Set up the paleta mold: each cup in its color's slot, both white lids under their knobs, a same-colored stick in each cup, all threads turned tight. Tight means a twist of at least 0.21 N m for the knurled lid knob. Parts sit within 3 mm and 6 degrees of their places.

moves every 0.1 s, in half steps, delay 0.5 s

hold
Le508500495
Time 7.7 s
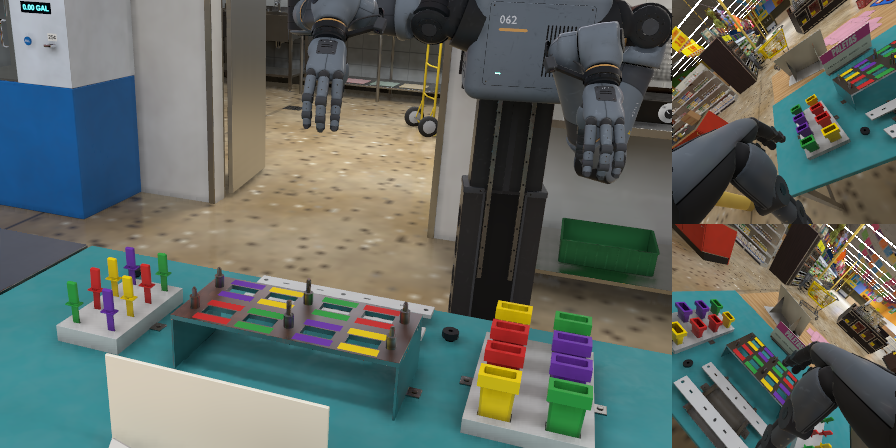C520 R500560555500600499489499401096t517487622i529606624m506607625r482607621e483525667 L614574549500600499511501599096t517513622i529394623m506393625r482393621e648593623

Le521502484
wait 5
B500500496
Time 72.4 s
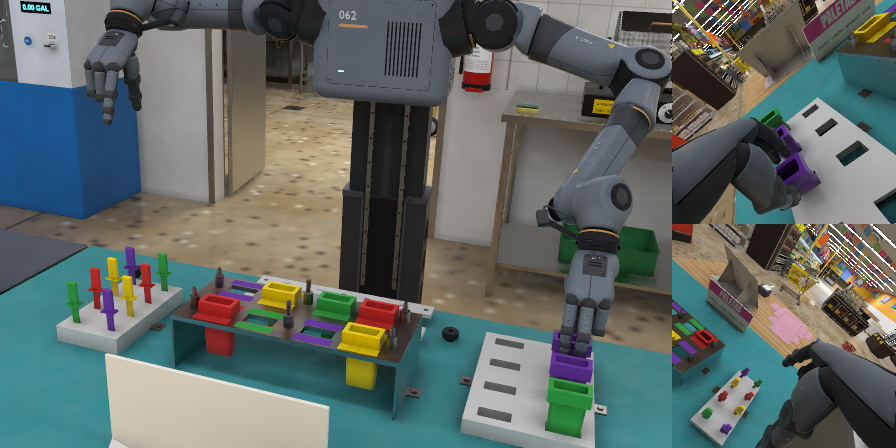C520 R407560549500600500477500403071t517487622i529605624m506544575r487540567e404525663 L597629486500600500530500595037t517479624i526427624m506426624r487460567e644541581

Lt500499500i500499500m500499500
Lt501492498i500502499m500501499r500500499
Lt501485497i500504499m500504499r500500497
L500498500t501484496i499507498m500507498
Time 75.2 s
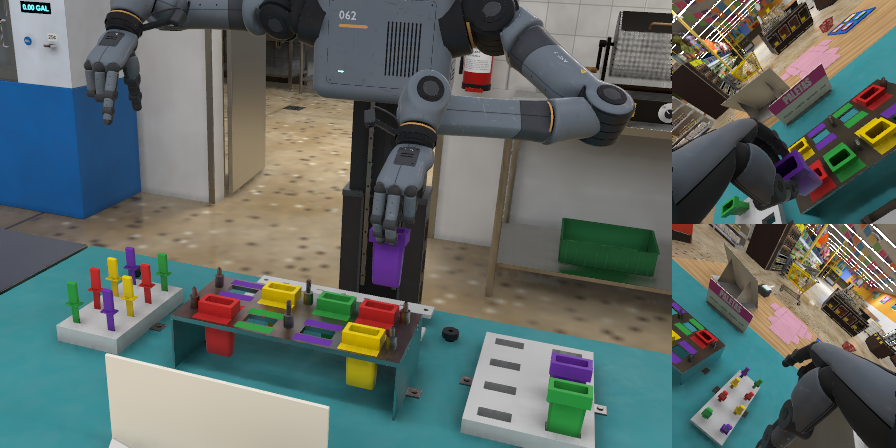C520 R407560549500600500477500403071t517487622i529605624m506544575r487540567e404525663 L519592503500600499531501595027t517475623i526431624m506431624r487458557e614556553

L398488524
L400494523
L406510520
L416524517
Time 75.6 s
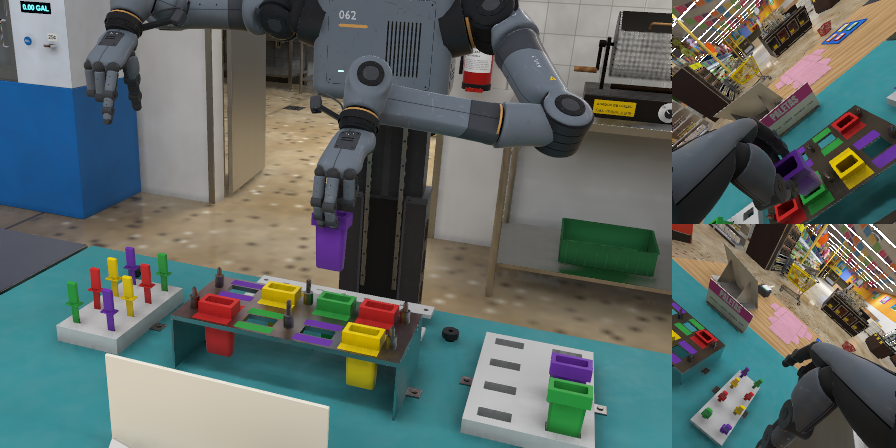C520 R407560549500600500477500403071t517487622i529605624m506544575r487540567e404525663 L493588508499600498532502595027t517475623i526431624m506431624r487458557e594558545

L438542512e448502509
L462552508e471506508
L485546504
L498530501
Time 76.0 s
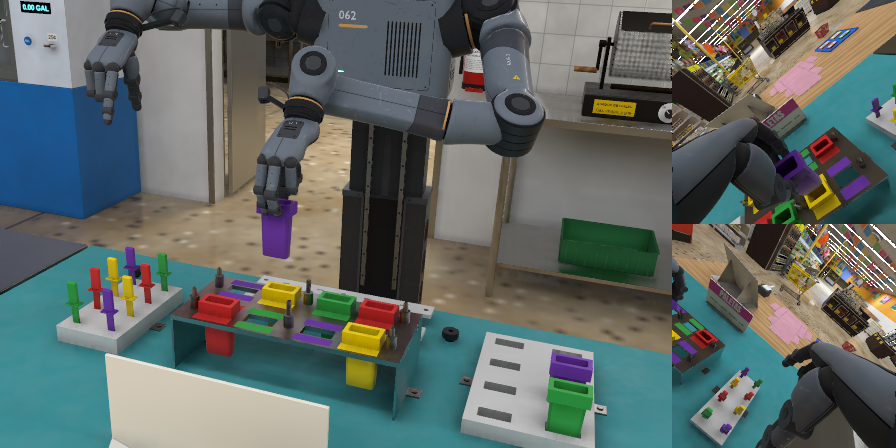C520 R407560549500600500477500403071t517487622i529605624m506544575r487540567e404525663 L474588513499600498532502595027t517475623i526431624m506431624r487458557e573558543

L501514502
hold
hold
L502500499
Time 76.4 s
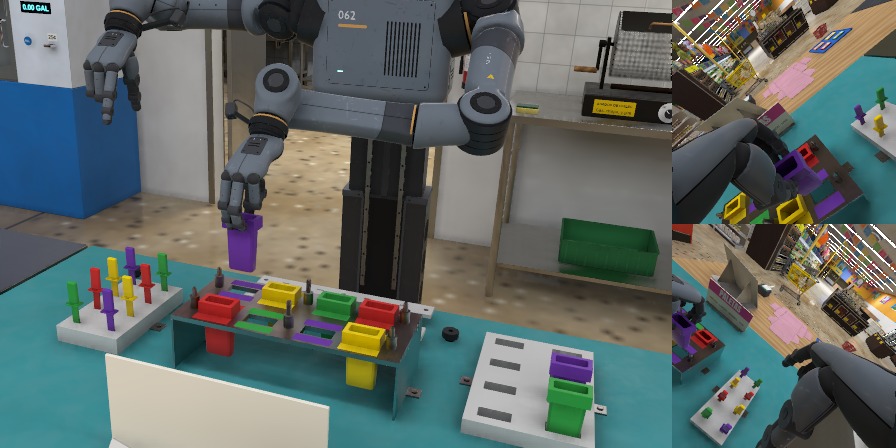C520 R407560549500600500477500403071t517487622i529605624m506544575r487540567e404525663 L464597515500600498532502595027t517475623i526431624m506431624r487458557e564559545

hold
hold
hold
L500512500
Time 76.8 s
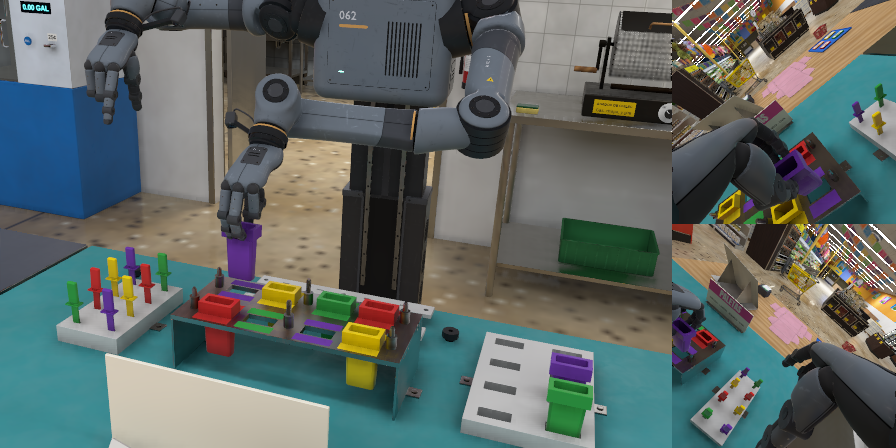C520 R407560549500600499477500403071t517487622i529605624m506544575r487540567e404525663 L464599515499600498532502595027t517475623i526431624m506431624r487458557e565560546

L498526501502498499500
L498542501503498497500
L500552500
L503558500
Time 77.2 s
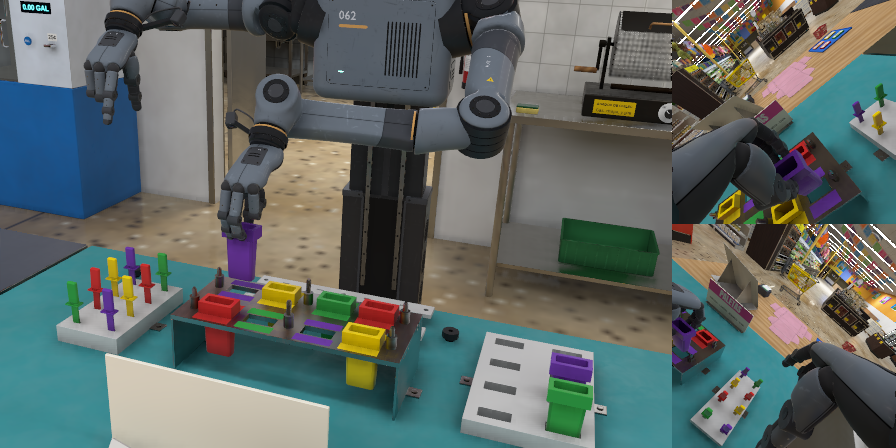C520 R407560549500600500477500403071t517487622i529605624m506544575r487540567e404525663 L465599515499600498532502595027t517475623i526431624m506431624r487458557e565560546

L501560502
L501558502e498512510
L501556502e498510510
L500544500e498510510
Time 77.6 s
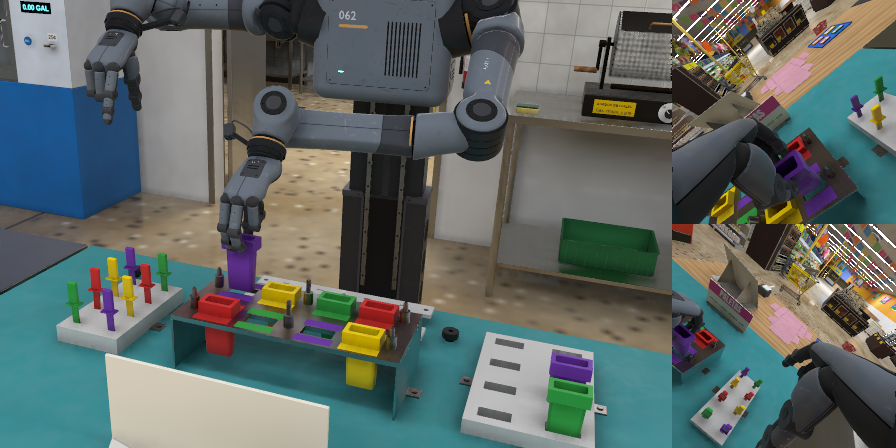C520 R407560549500600499477500403071t517487622i529605624m506544575r487540567e404525663 L464607515500600499531501595027t517475623i526431624m506431624r487458557e564562548

L500528500e498508507
L501512502
hold
hold
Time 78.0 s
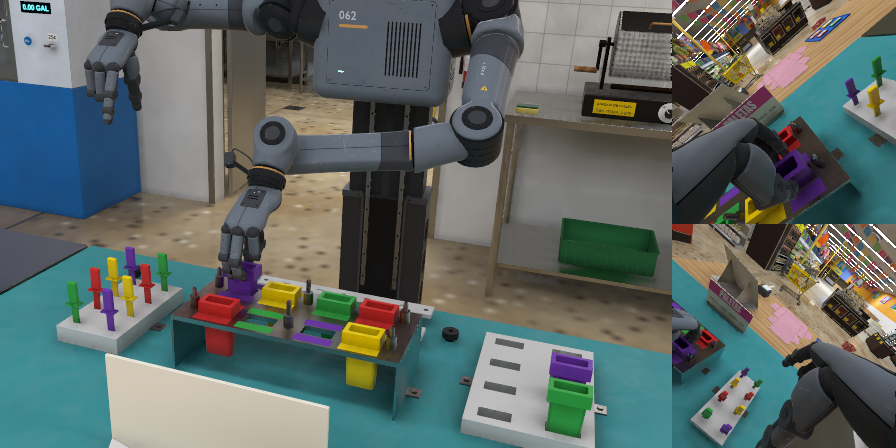C520 R407560549500600499477499403071t517487622i529605624m506544575r487540567e404525663 L465620515500600499531501595027t517475623i526431624m506431624r487458557e563566550

L500500500
Lt501489497i500505499m500505498
Lt500496500i500502500m500502500
Lt500501500i500499500m500499500
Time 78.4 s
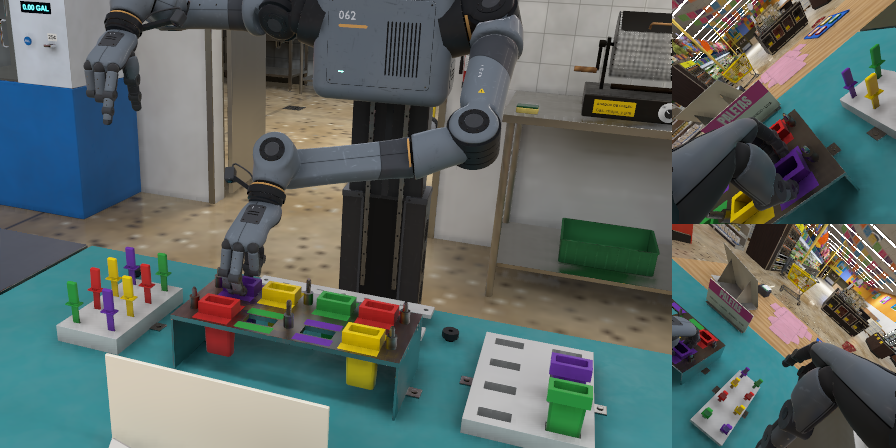C520 R407560549500600500477500403071t517487622i529605624m506544575r487540567e404525663 L465624515500600499531501595027t517475623i526431624m506431624r487458557e563567551

Lt500501500i500499500m500499500
Lt500501500i500498500m500498500
Lt500502500i500498500m500498500
Lt500507500i501494500m500494500r500501501
Lr500501505
Lm500496500r500502506
Li500498500r500501506
Lr500500505
L500498500
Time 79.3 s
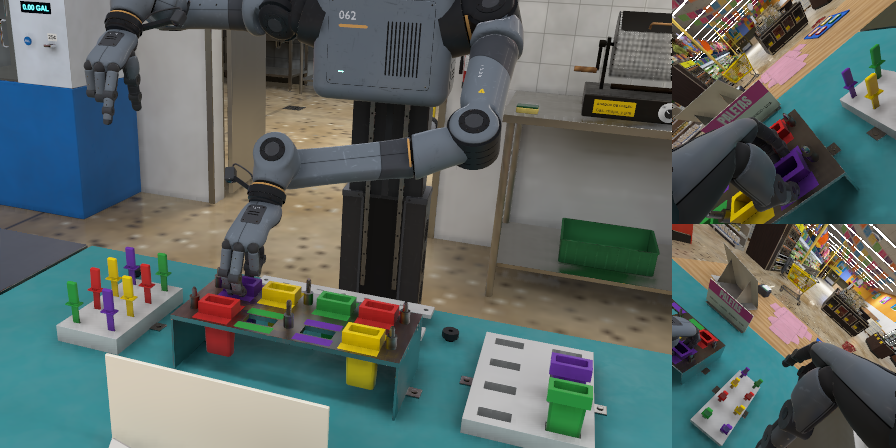C520 R407560549500600499477500403071t517487622i529605624m506544575r487540567e404525663 L465624515500600499531501595036t516479624i526427624m506427624r487458557e563567551

L500496500r500500502
L500484500
L503468497
L518448493
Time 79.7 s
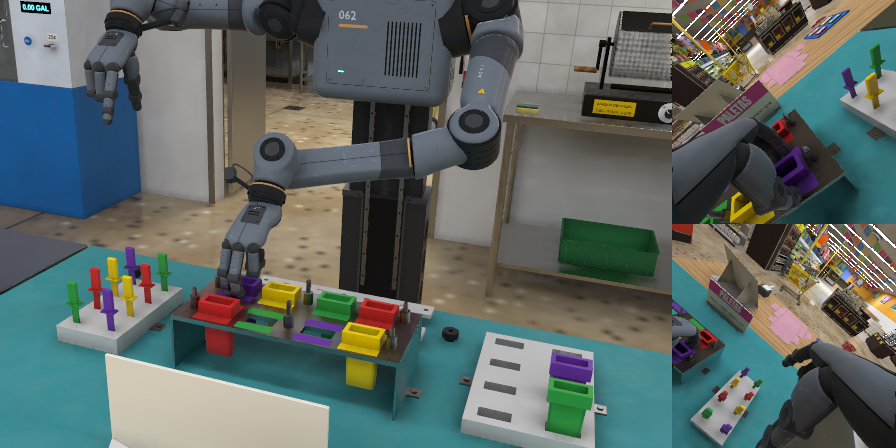C520 R407560549500600500477500403071t517487622i529605624m506544575r487540567e404525663 L465624515500600499531501595044t516484624i526423624m506423624r487460565e563567551

L535436486
L563440476e562482478
L587456470e580484481
L600472464e592488489
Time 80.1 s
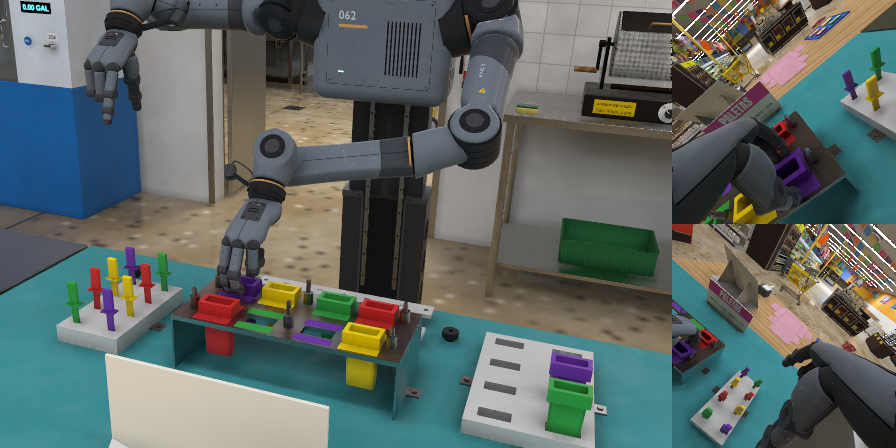C520 R407560549500600500477500403071t517487622i529605624m506544575r487540567e404525663 L465620515500600499531501595045t516484624i526423624m506423624r487460567e564566550

L602484463e592490499
L602494463e593488506
L603500465e590486512
L603502465e588482516
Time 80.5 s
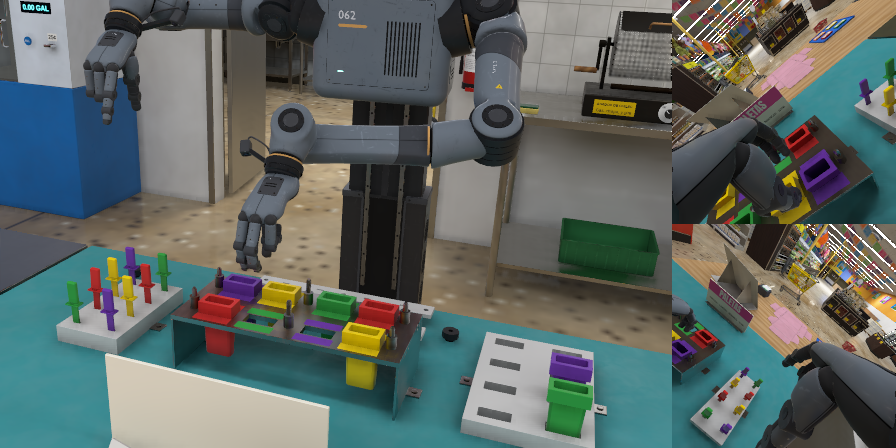C520 R407560549500600499477500403071t517487622i529605624m506544575r487540567e404525663 L477608510500600499531501595045t516484624i526423624m506423624r487460567e576563546

L603502465e585478521
L603504462e581474524
L603504462e576472526
L603504465e570470528
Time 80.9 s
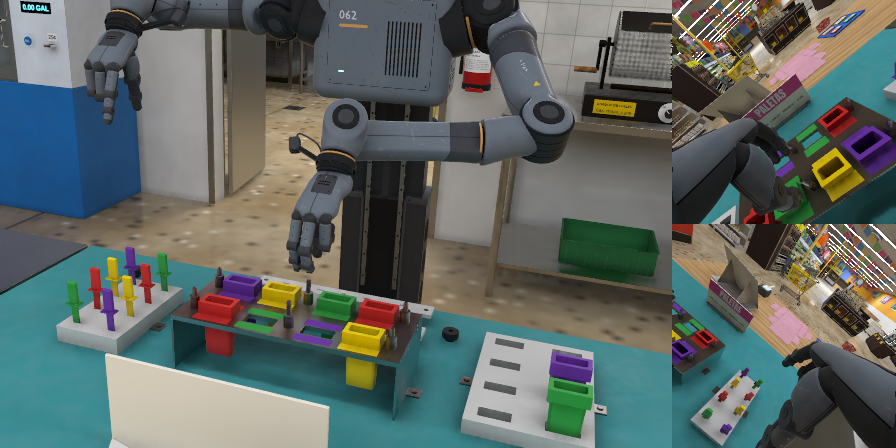C520 R407560549500600499477500403071t517487622i529605624m506544575r487540567e404525663 L499606502500600499531501595045t516484624i526423624m506423624r487460567e596560547

L602504463e567466531
L602504463e561462530
L603504465e555460530
L602502463e550458529
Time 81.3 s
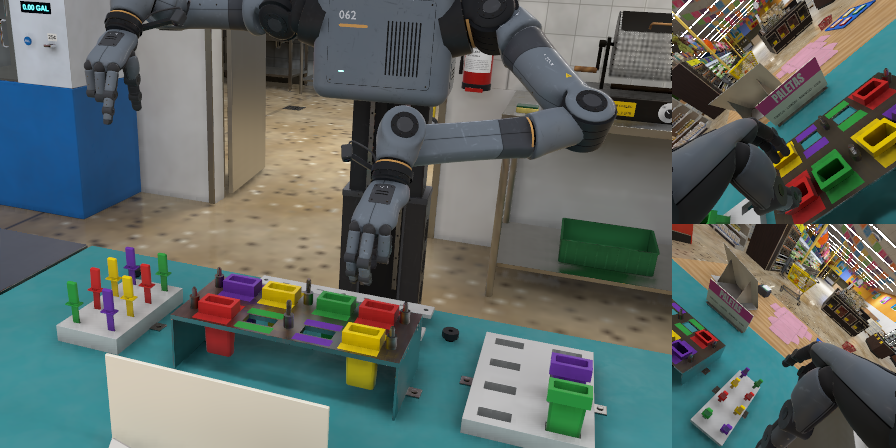C520 R407560549500600499477500403071t517487622i529605624m506544575r487540567e404525663 L524607493500600499532501595045t516484624i526423624m506423624r487460567e614555552

L602504463
L602504463
L603506465
L600506464
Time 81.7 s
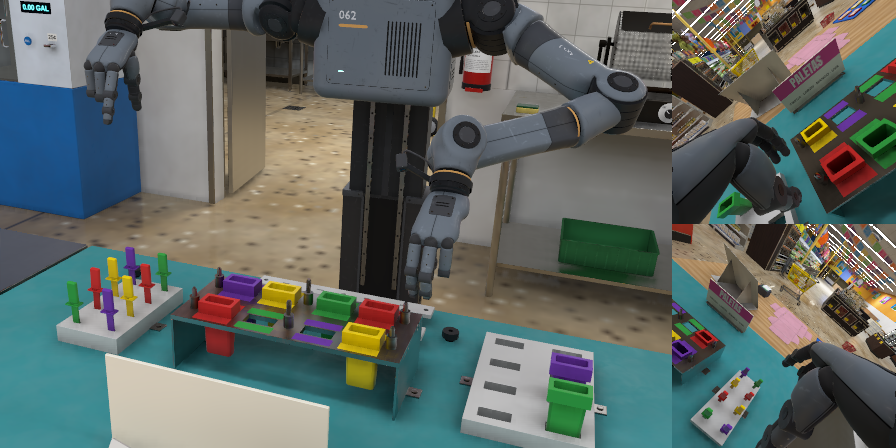C520 R407560549500600499477500403071t517487622i529605624m506544575r487540567e404525663 L543608487500600499532501595045t516484624i526423624m506423624r487460567e627547559

L596512465
L591520466
L584530470
L566540477
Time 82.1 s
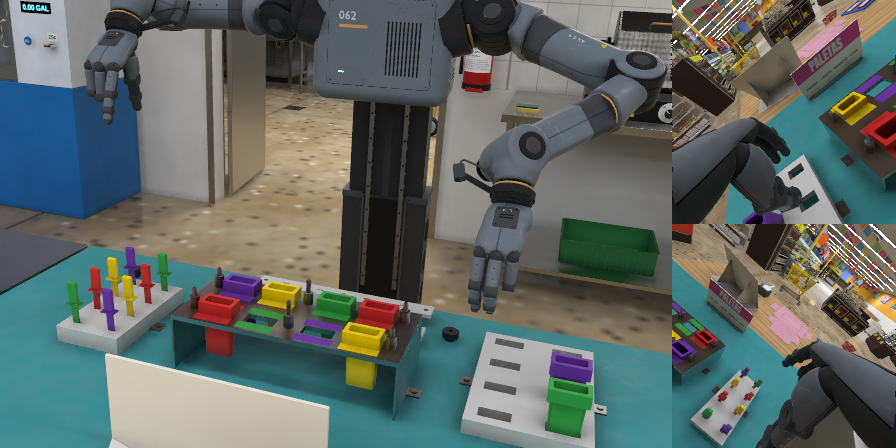C520 R407560549500600499477500403071t517487622i529605624m506544575r487540567e404525663 L565609479500600499532501595045t516484624i526423624m506423624r487460567e636539565

L547546485
L523540494
L509528498e495510497
L500514500
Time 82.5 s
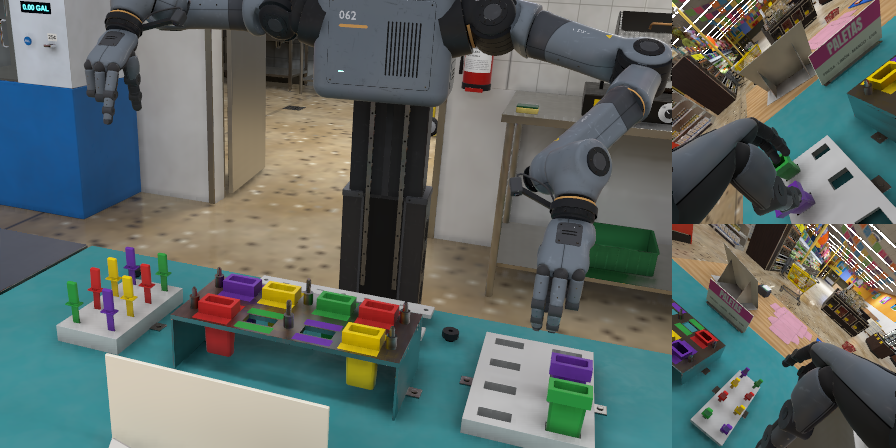C520 R407560549500600499477499403071t517487622i529605624m506544575r487540567e404525663 L584613472500600499531501595045t516484624i526423624m506423624r487460567e638536567

hold
hold
hold
hold
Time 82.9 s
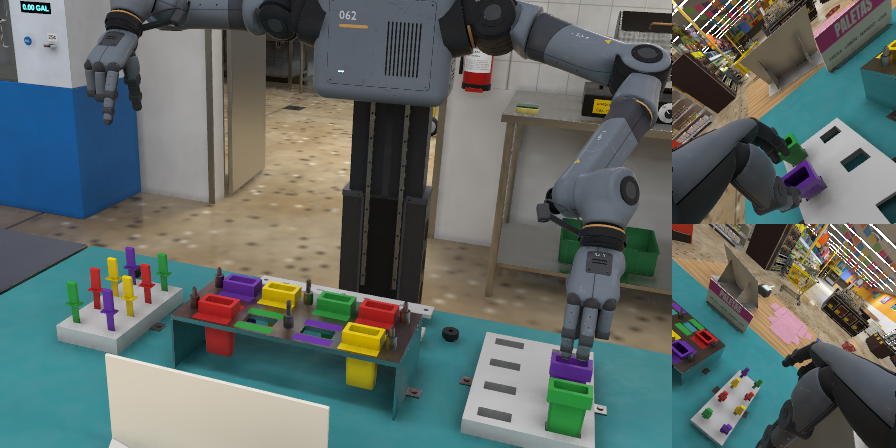C520 R407560549500600499477500403071t517487622i529605624m506544575r487540567e404525663 L591622469500600499531501595045t516484624i526423624m506423624r487460567e637538567

L502508499
L502518499
L501528502500498500500
L501532502t500497500i500502500m500502500
L500528500t500495500i500504500m500505500
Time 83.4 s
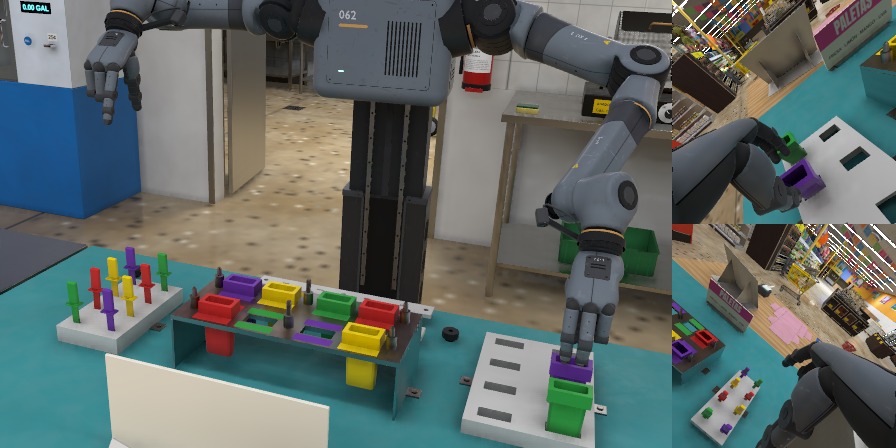C520 R407560549500600500477500403071t517487622i529605624m506544575r487540567e404525663 L591622469500600499531501595045t516484624i526423624m506423624r487460567e637539567

L502518499t500495500i500504500
L500510500t500495500i500504500m500504500
Lt500496500i500504500m500504500
Lt500496500i500504500m500504500
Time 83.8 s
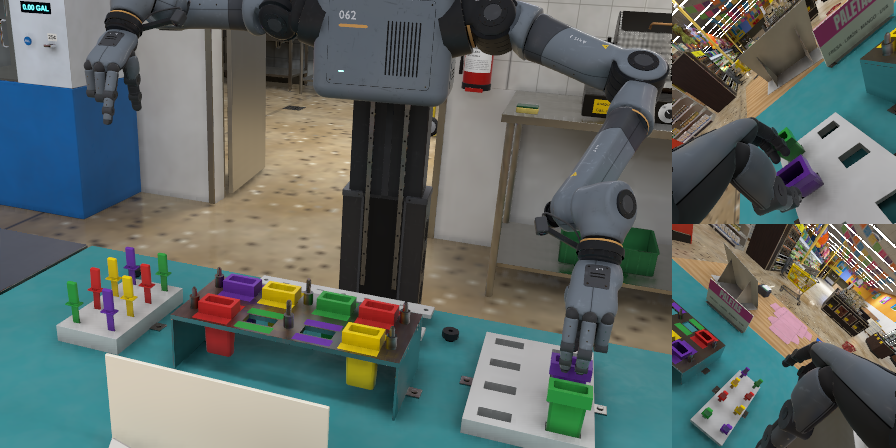C520 R407560549500600500477500403071t517487622i529605624m506544575r487540567e404525663 L591628469500600499530501595042t516482624i526424624m506424624r487460567e636542567

Lt500496500i500504500m500504500
Lt501500500i500504500m500499500
Lt501497499i500501500m500501500
Lt501490498i500502500m500504499r500500498
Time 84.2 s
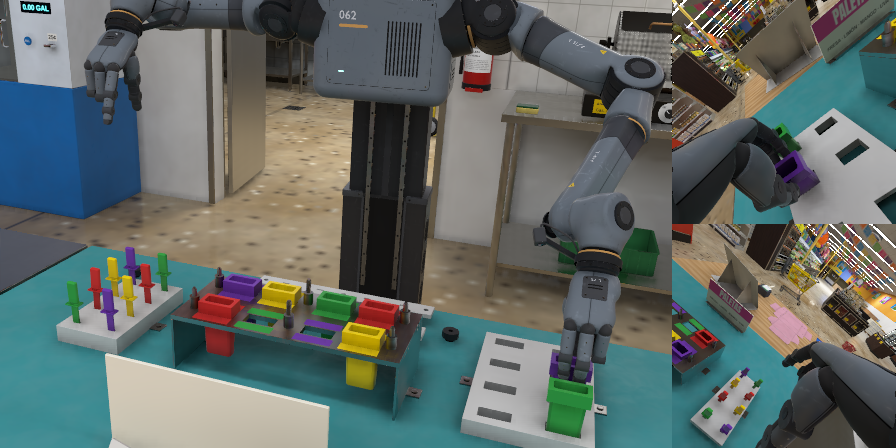C520 R407560549500600500477500403071t517487622i529605624m506544575r487540567e404525663 L591630469500600499531501595031t517477624i526429624m506430624r487460567e635544566

Lt501484496i500505499m500507498r500500497
L500496500t501484496i499507498m500507497r500500497
L500484500t501484496i499509498m500508497r500500497
L500468500r500500497
L498448501r500500497
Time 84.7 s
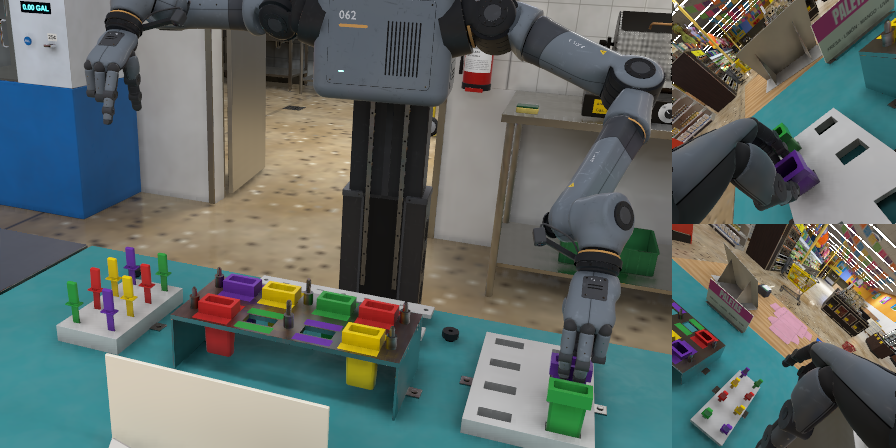C520 R407560549500600500477500403071t517487622i529605624m506544575r487540567e404525663 L591630469500600499531501595029t517476624i526431625m506431625r487460566e635544566

L494432502i499508498r500500497
L478418502
L460412505r500499498
L437418508
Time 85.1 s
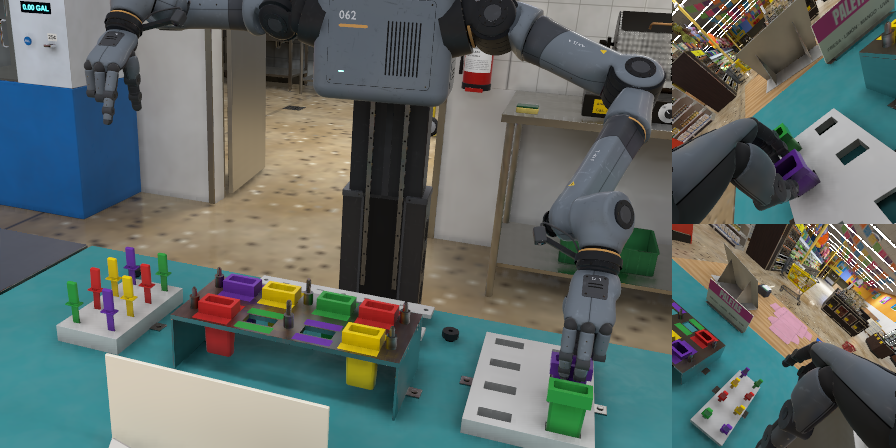C520 R407560549500600500477500403071t517487622i529605624m506544575r487540567e404525663 L591626469500600499530501595027t517474623i526431625m506431624r487460562e636542567

L421432511e494482487
L408444511500502500500m500508498r500499498e484494474
L401454511
L396466512
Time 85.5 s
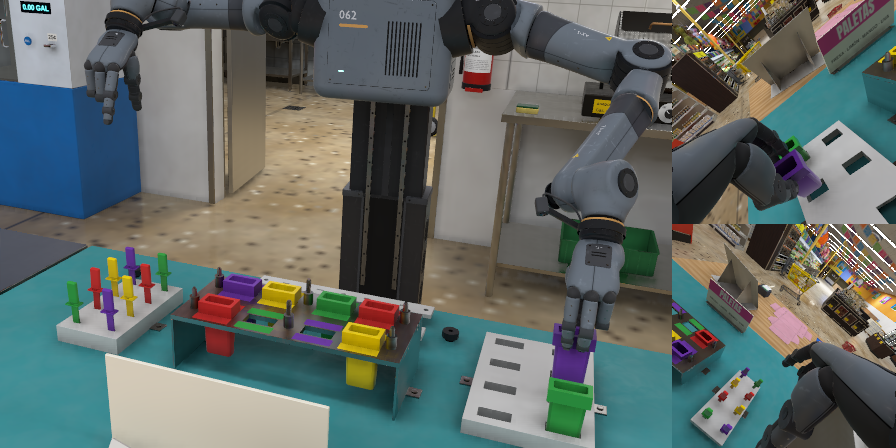C520 R407560549500600500477500403071t517487622i529605624m506544575r487540567e404525663 L588612470500600499530501595027t517475623i526431625m506431624r487460559e639534567

L396472512
L395476514
L395478514498500501500
L395480514
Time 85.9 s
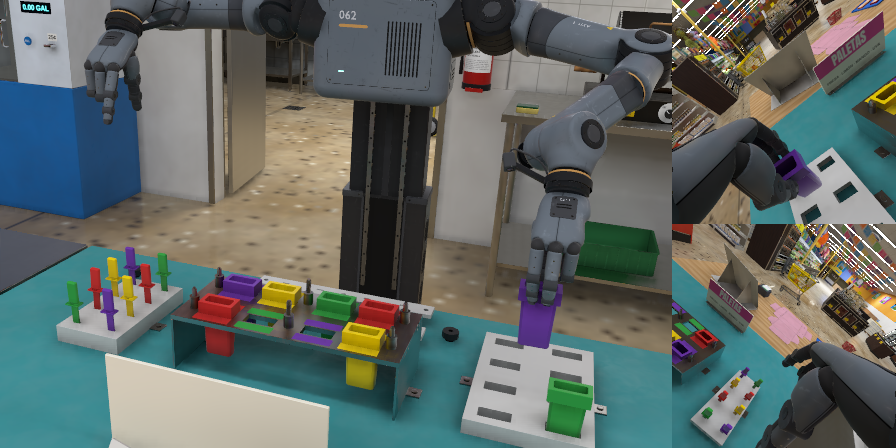C520 R407560549500600499477499403071t517487622i529605624m506544575r487540567e404526663 L568597472500600499531501595027t517475623i526431625m506431625r487458557e636532563

L395480514498502501500e439520457
L395480514e436510457
L395482514
L398488514
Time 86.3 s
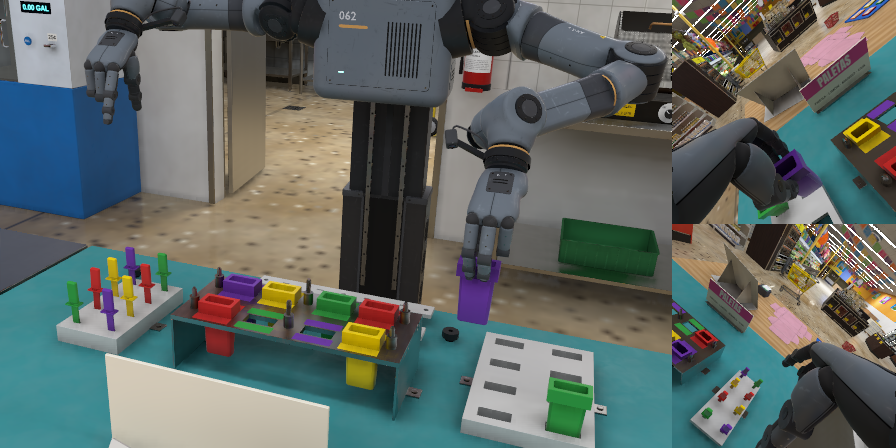C520 R407560549500600500477499403071t517487622i529605624m506544575r487540567e404525663 L546592475500600498531502595027t517475623i526431625m506431625r487458556e627539554

L399494513
L406510512
L415524510
L438542509
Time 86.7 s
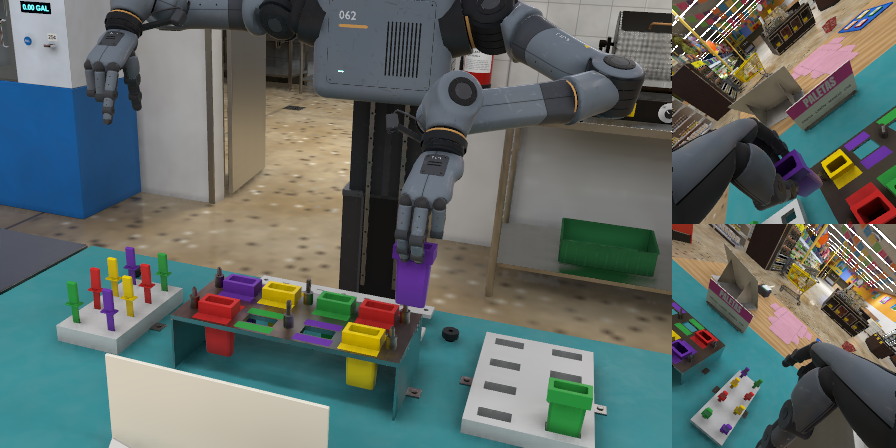C520 R407560549500600500477500403071t517487622i529605624m506544575r487540567e404525663 L526588478499600498532502595027t517475623i526431625m506431625r487458556e613542545

L464550506e469518500
L484544503
L497528500
L501514502
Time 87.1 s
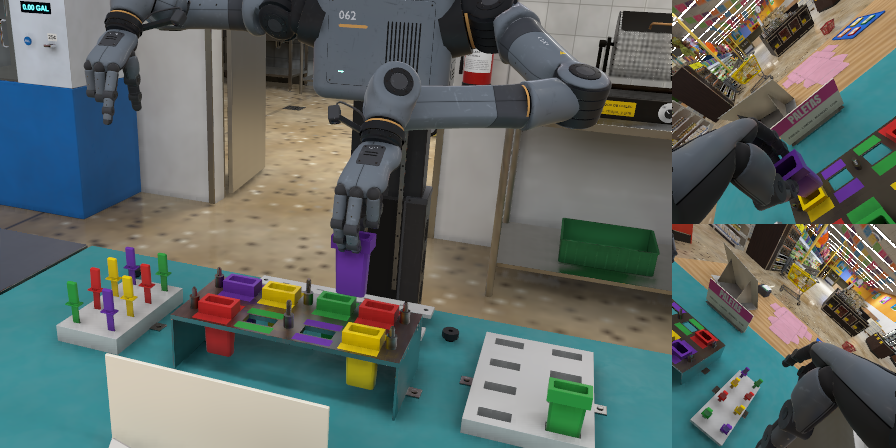C520 R407560549500600500477500403071t517487622i529605624m506544575r487540567e404525663 L505589481500600498532502595027t517475623i526431625m506431625r487458556e596547540

hold
hold
hold
hold
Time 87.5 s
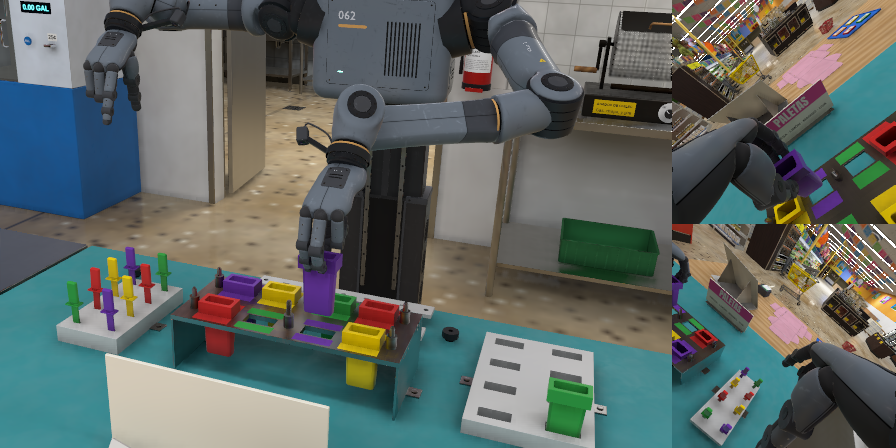C520 R407560549500600500477500403071t517487622i529605624m506544575r487540567e404525663 L497598482500600498532502595027t517475623i526431625m506431625r487458556e591550540

hold
L501512502498500501500
L503526503
L501542504497502500500
